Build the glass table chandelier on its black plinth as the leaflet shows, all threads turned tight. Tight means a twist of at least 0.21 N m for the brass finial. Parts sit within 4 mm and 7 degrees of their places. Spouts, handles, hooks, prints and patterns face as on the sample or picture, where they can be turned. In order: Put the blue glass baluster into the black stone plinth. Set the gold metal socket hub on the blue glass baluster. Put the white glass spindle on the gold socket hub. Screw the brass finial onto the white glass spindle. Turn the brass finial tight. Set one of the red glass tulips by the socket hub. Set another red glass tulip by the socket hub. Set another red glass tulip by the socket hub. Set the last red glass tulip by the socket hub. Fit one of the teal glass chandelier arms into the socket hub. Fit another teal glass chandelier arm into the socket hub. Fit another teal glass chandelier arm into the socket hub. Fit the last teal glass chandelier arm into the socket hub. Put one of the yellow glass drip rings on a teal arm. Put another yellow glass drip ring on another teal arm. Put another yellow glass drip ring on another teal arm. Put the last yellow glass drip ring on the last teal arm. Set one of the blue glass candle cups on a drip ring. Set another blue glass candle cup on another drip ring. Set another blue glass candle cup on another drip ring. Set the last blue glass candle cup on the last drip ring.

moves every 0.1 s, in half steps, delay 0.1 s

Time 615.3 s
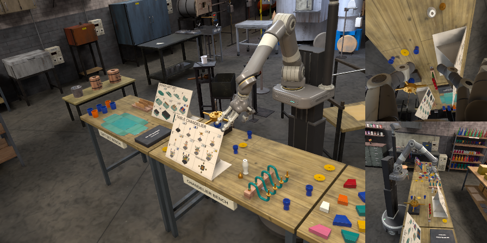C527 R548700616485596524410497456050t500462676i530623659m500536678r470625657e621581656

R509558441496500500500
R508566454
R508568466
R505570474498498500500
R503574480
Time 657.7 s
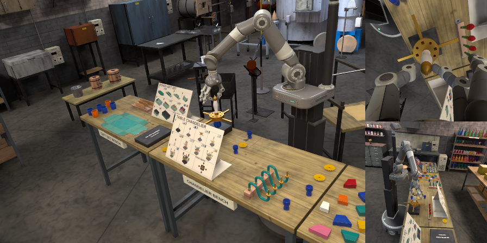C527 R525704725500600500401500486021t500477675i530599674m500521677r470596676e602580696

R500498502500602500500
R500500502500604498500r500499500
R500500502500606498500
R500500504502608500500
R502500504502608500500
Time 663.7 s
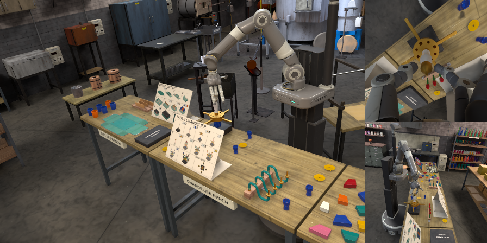C527 R525704726500600500522500402036t500469676i530625657m500528678r470622659e604579705

R500500500500408500500t500505500m500496500
R500500500500446500500t500505500m500496500r500503497
Rt500504500m500496500
R500500500500500500500t500501500m500499500
Rt500510496i500496504m500485494r500501499
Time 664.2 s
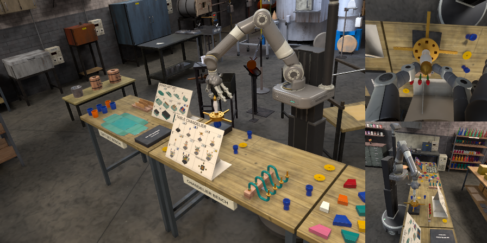C527 R525704726500600500569500427025t500475676i530625657m500524678r470621660e605579709

R500500500500510500500t500519493i500493506m500472488r500498502
R500500500500550500500t500521491i500493506m500468485r500494505
R500498500500588500500t500521491i500492506r500492506
R500498500500602500500t500520492i500492506r500492506
R500498500500604500500i500492506m500470487r500494504
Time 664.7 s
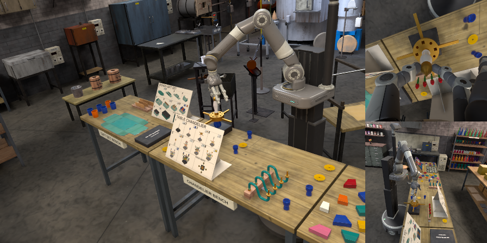C527 R525704726500600499519499402021t500477675i530615665m500522677r470613667e604579706

R500498500500604500500t500519492i500492505r500494504
R500498500500602500500i500492505r500495503e493500472
R500498500500602500500i500492505m500471488r500495503
R500498500502604500500t500518493i500492505r500496503
R498498500500604498500r500495503
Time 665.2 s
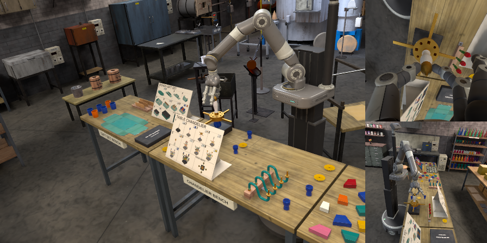C527 R525704726499600500434499425021t500477675i530604672m500522677r470606671e603579701

R498498500500604500500m500472488r500498501
R500498502500604500500r500501499
R500498502500604500500t500518493m500473489r500500499
R500498502500604498500t500517493m500474489r500498501
R500498502500606498500
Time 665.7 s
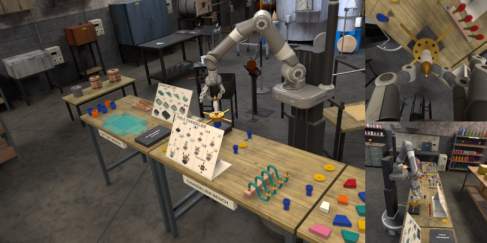C527 R525704725500600500404500526021t500477675i530600675m500522677r470603673e601580693

R500500502502608500500r500495502
R500498504502610500500t500517494r500497501
R500498504500610500500r500497501
R502500504500608500500r500496502
R502500502500608500500m500476490e486518459
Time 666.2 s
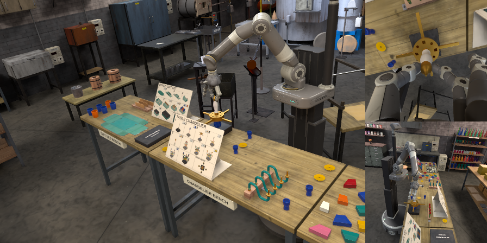C527 R525704726500600500476500597021t500477676i530600675m500521677r470598675e598583684

R502500502500608500500
R502500502500608500500t500516494m500477491
R502500502500608500500m500478491
R502500502500608498500
R502500502500610498500t500515494
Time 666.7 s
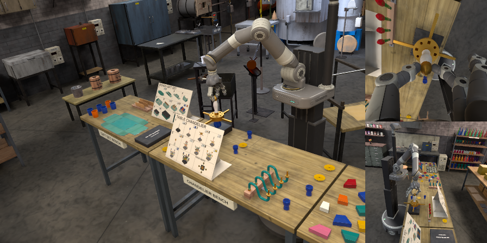C527 R525704726500600500572500569021t500477676i530600675m500521677r470595677e593590671

R502500500500610500500
R502500500500608500500
R502500500500608500500
R502500500500608500500
R502500500500586500500t500508497m500488496
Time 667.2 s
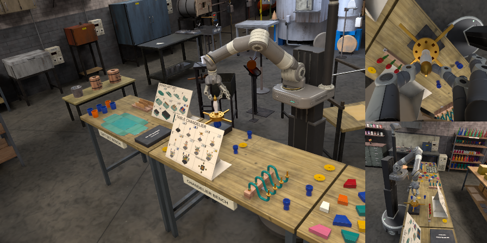C527 R525704726500600500595500470021t500477675i530600675m500521677r470595677e587601657

R502500500500544500500t500499500m500499500
Rt500498500m500501500
R500498500500502498500t500498500m500503500
R500498500t500497500m500504500
Rt500495500i500507496m500505500r500509496
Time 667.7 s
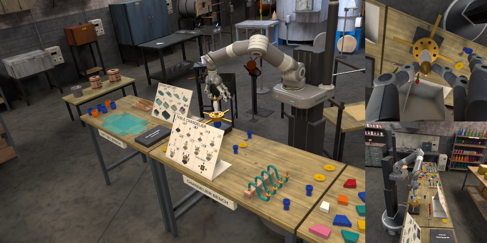C527 R525704726500600500587499451027t500474676i530600675m500524678r470595677e586605654

Ri500514491r500517491
Ri500514491m500503500r500517490
Ri500514490r500513491
R500500502500476500500i500513490r500511492
R500500502500436502500i500510492r500512491
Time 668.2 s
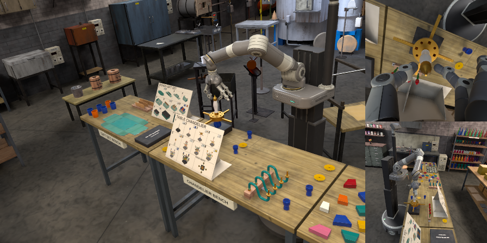C527 R525704726501600500589499454036t500469676i530616664m500528678r470613666e586605655

R500500502500410502500
R500498500500402500500r500505496
R500498498500402500500i500501499r500503497
R500500498500402500500i500501499
R500500500500402500500
